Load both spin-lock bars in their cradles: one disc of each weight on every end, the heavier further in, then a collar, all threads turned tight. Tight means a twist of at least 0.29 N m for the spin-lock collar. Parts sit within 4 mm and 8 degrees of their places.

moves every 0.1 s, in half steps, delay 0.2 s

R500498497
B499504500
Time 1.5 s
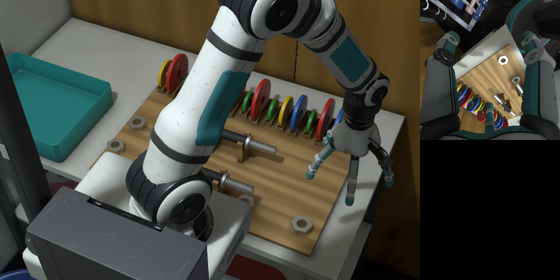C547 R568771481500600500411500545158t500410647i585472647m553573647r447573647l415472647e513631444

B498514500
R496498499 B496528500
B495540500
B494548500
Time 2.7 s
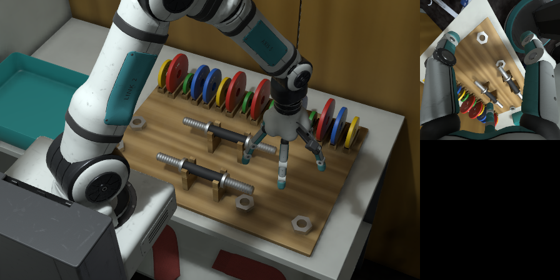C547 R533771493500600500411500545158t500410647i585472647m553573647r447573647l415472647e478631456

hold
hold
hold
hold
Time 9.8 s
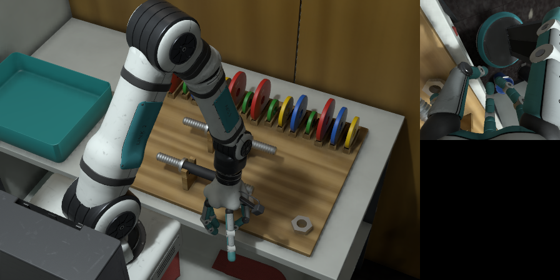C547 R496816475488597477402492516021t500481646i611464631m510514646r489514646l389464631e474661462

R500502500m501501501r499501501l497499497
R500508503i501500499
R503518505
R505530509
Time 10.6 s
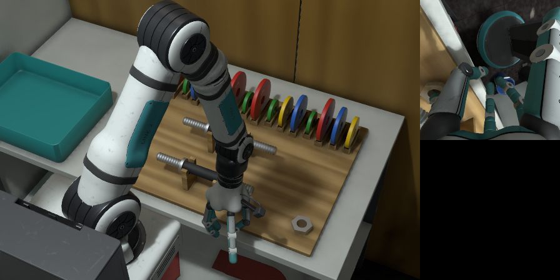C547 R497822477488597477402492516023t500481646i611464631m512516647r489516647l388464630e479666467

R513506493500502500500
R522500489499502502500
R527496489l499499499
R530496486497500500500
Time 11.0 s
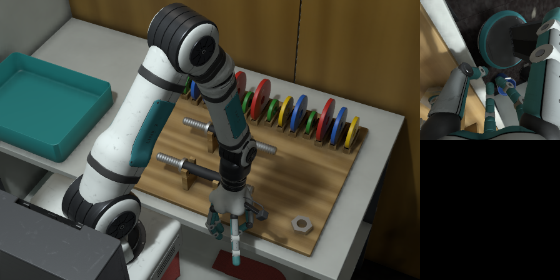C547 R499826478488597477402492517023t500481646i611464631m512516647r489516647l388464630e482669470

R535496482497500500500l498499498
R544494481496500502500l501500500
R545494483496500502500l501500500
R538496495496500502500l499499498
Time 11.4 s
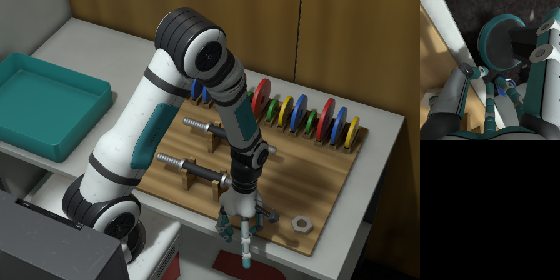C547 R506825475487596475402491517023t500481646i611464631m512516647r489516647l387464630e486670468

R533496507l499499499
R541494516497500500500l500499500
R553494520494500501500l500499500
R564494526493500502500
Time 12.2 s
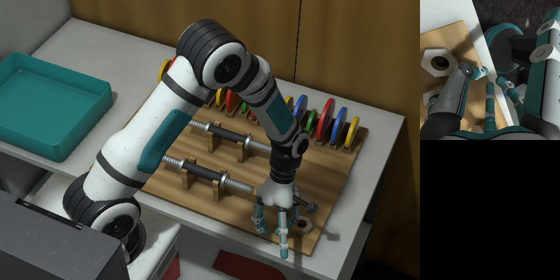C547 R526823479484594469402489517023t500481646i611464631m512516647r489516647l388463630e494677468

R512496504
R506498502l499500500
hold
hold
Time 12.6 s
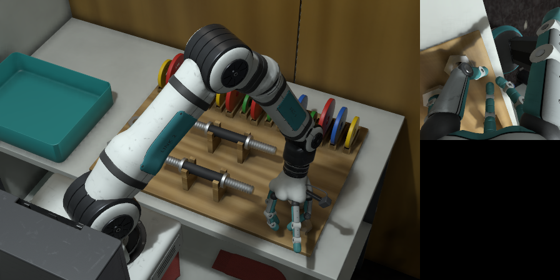C547 R533822481483593467402488518023t500481646i611464631m512516647r489516647l388463629e497680469

hold
hold
R495492496l499499499
R492482494
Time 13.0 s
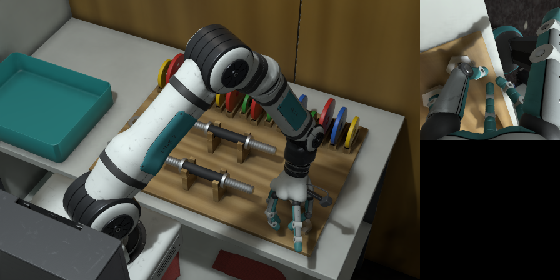C547 R534822482483593467402488518023t500481646i611464631m512516647r489516647l388464629e497681470

R492464488
R495452491l501501501
R502448510
R513452534
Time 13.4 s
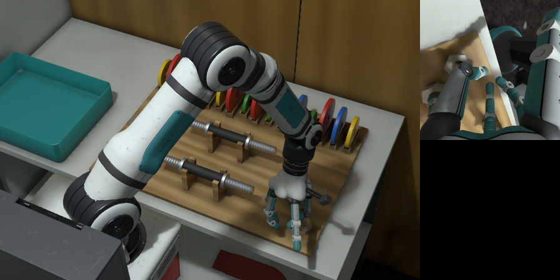C547 R533819481483593467402489518023t500481646i611464631m512516647r489516647l386463628e495677468

R519462549
R521476550500502500500
R519484546508506496500
R521486548516510493500
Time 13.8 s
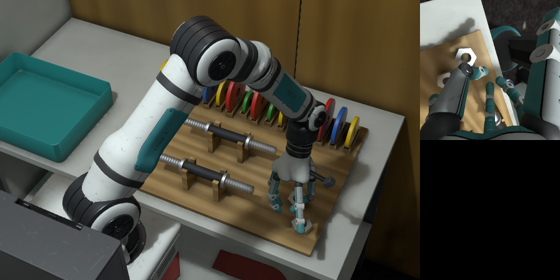C547 R535809487483593467402489518023t500481646i611464631m512516647r489516647l388464630e491674468

R528484564520512488500
R536484583521512486500
R540486594522512489500
R540488597520510491500
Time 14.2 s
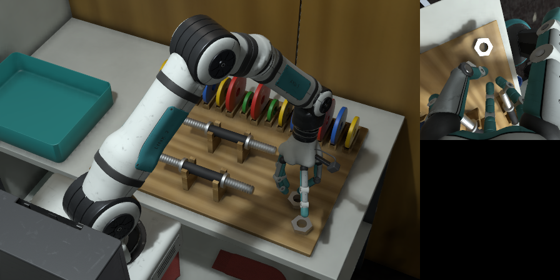C547 R541806499487596477403492523023t500481646i611464631m512516647r489516647l388464629e491675469

R540488594518510491500
R540488594516510490500
R538488596518510491500
R538488596519510490500
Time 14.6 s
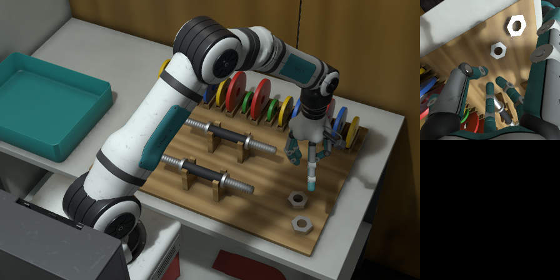C547 R550803521493599491405496530023t500481646i611464631m512516647r489516647l388464629e492679474

R540486594519510490500
R540486594519510490500
R541488592519512490500
R538488590518510491500
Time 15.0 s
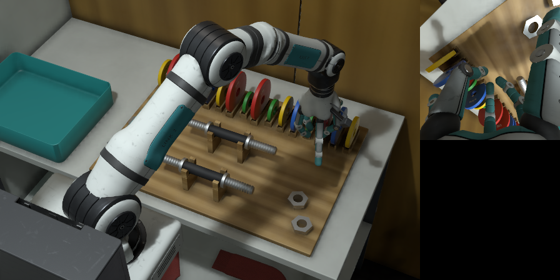C547 R559801542500600504407498537023t500481646i611464631m512516647r489516647l388464629e494687480

R531490576515508491500
R524492556511506493500
R515494533507504495500
R507496516505502497500
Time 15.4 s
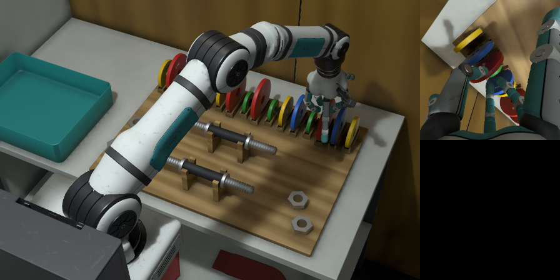C547 R567799560506599514410499543023t500481646i611464631m512516647r489516647l388464629e497697486

R503498505
R502496501
hold
R498498499
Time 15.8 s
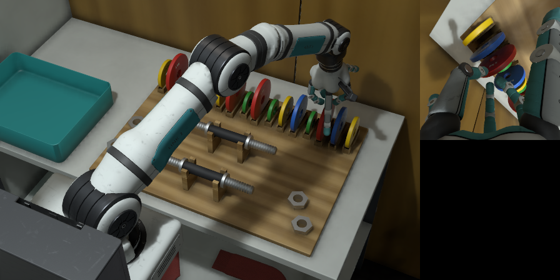C547 R570798567509598518411500545023t500481646i611464631m512516647r489516647l388464629e497700488

hold
hold
R498510499
R497524497t500501500m499499500r501499500
R497530497t500504500m497496500r503496500
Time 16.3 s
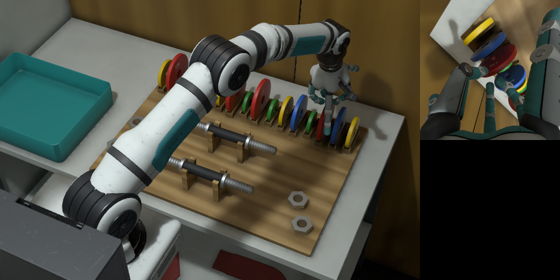C547 R571798567509598519411500545023t500481646i611464631m512516647r489516647l388464629e497700488

R498526499t500504500r503496500
R498514499t500504500m497496500r503496500
Rt500504501m497496500r503495500
R498498496t500504500m497495499r503495499
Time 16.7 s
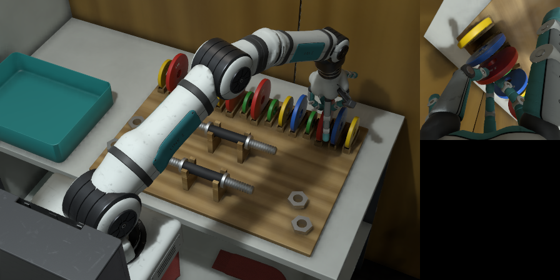C547 R570805568509598518411500545016t500484646i611464631m509513647r491513647l388464629e498703489

Rt500504497m497496497r503496497
Rt500515490i499500501m491488491r509488491l504501504
Rt500525482i496501503m487481484r514481484l506502505
R498494499t500527479i493502506m486480482r514479482l506502505
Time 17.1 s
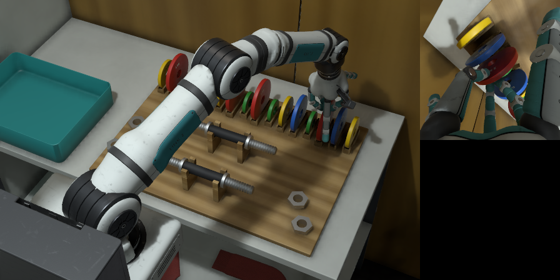C547 R570805567509598519411500545011t500486647i611464631m507510647r493510647l388464630e498703489

R498484499t500526480i494502505m486479483l506502505
R500468497i494502505l506502505
R498450496i495502504l506502505
R490442490l506502504
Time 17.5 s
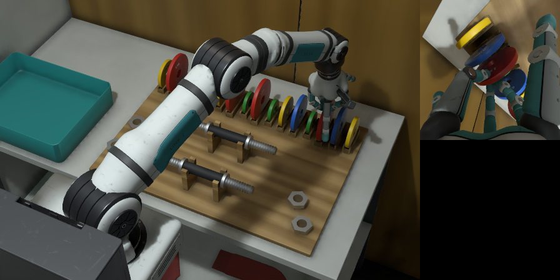C547 R570804567509598518411500545008t500488645i605466636m506510646r494510646l395466636e498703489

R470446468
R449458446
R433472430i499500501m487479483r513479483l504501502
R427484425l505501503
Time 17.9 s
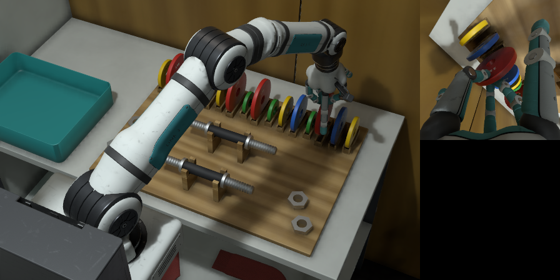C547 R567796565509598519411500545008t500488645i601467639m506510646r494510646l401468641e495694486

R425492424
R424500425r512479483l504501502
R426512429
R432522437
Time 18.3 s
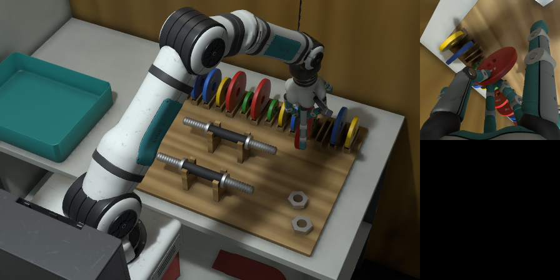C547 R552793549510598519411500545008t500488645i600468640m506510646r494510646l406469643e486676476

R450530457l502501501
R469532478
R485522490
R494508495
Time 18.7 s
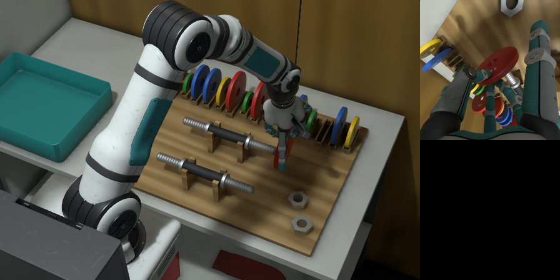C547 R537800536510598519411500545008t500488645i600468640m506510646r494510646l409470645e480668471

R495498496
R497496497
hold
hold
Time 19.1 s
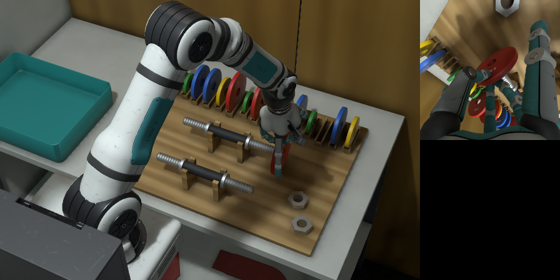C547 R536803536509598519411500545008t500488645i600468640m506510646r494510646l410471645e480669472

hold
hold
R493492499m488478483r511478483l501500500
R486492501
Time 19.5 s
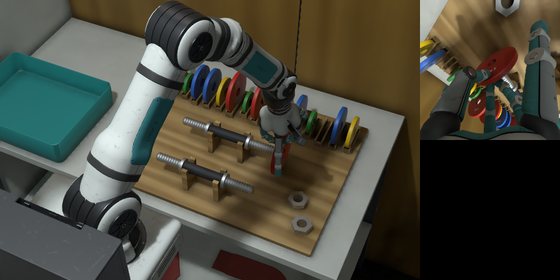C547 R536804536509598519411500545008t500488645i600468640m506510646r494510646l410471645e480669472

R483490505
R482490506
R478492508
R473494511
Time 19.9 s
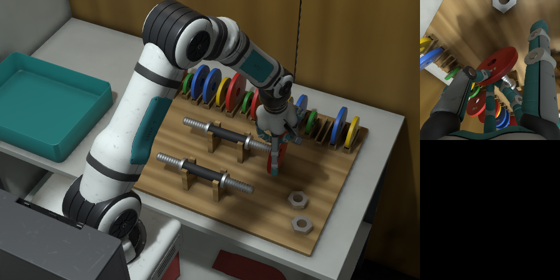C547 R533803537509598519411500545008t500488645i600468640m507509646r494509646l411471645e479669473

R465492515
R456492519
R454492519
R454492519
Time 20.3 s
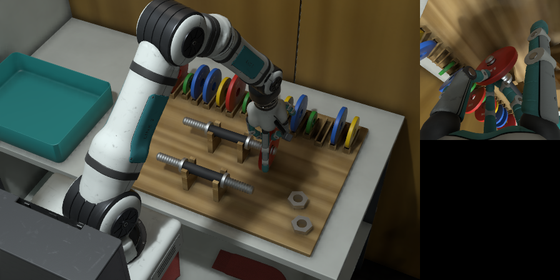C547 R528803540509598519411500545008t500488645i600468640m507509646r494509646l411471645e476668474

R462492515
R474494510
R487494503
hold
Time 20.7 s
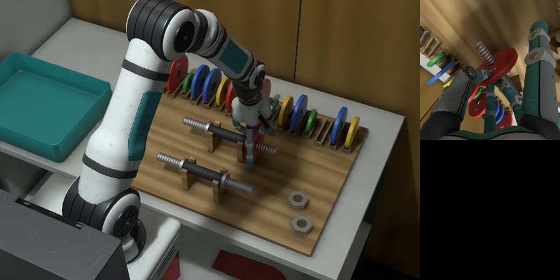C547 R519803544510598518411500545008t500488645i600468640m506509646r494509646l411471645e472667476

hold
R501498498t500520486m491483488r509483488
Rt500507496m497494497r503494497
R500498497t500499500m500501500r500501500
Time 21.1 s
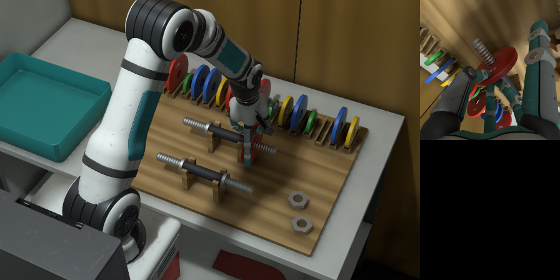C547 R517804545509598519411500545008t500488645i600468640m507509646r494509646l411471645e472667476

R500498497
R500492497t500500499m500500499r500500499
R500484497t500500499m501500499r499500499
R500472497t500498499m502502499r498502499
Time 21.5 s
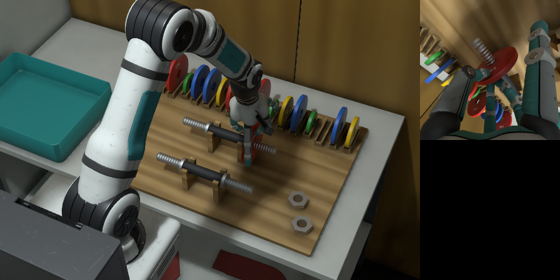C547 R517804545509598519411500545012t500485646i600468640m507511647r493511647l411471645e472667476

R500464500t500496500m503503500r498503500
R503466515t500497500m502503500r498503500
R507476536i506498496m502503501r498503501l489497494
R511486563t500500501i509497493r498502501l485495491
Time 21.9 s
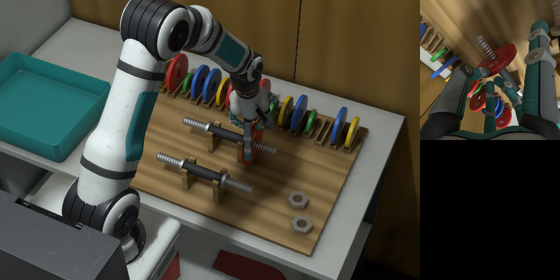C547 R517797546510598519411500545018t500482646i600468640m510513646r491513646l411471645e470665474

R516490585t500499501i509497493l484495490
R518494595i507498494l487496490
R519498598l491497493
R519500598i504499496l494498495
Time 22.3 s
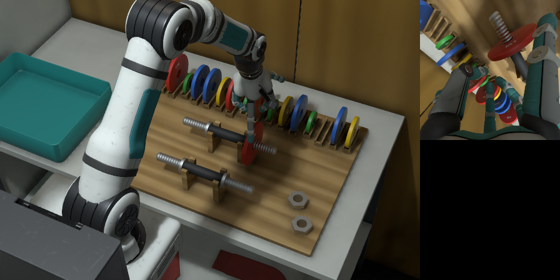C547 R520795561509598518411500545022t500481646i607465634m511515647r489515647l395466636e471670480

R517502594
R515506579i504499496
R513508560i504499496
R508508535
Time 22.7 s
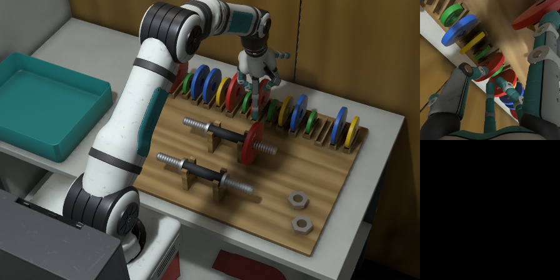C547 R524795580509598518411500545022t500481647i609465633m511515647r489515647l388463630e475682492

R503508515
R502506504
hold
hold
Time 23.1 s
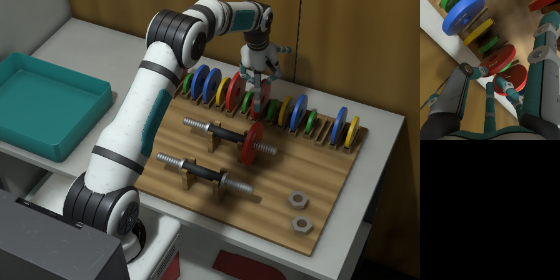C547 R526798590509598518411500545022t500481647i609465633m511515647r489515647l387463629e476691497

R500500497
hold
hold
R500510497
R500522497t500502500i504498496m499499500r501498500
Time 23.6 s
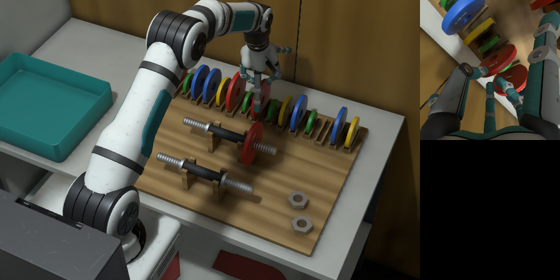C547 R526798590509598518411500545022t500481647i609465633m511515647r489515647l387463629e476691498

R500528497t500505500m497496500r503495500
R500526497t500505500
R500514497t500505500m497496500r503495500
Rt500505500m497495500r501499500
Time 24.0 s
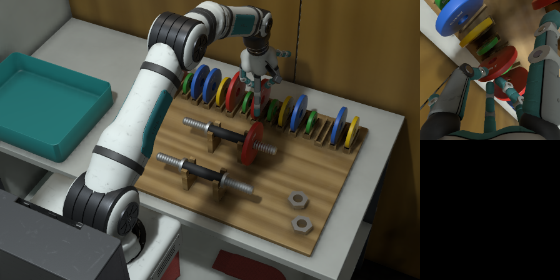C547 R526803590509598518411500545019t500483647i610464632m510514647r490514647l387463629e477693499

Rt500501500m499499500r501498499
Rt500511493i501500499m494491493r507490493l501500501
R501500498t500521485i498501501m489484486r512482486l504501503
Rt500527479i495502504m485479481r516478481l507502506
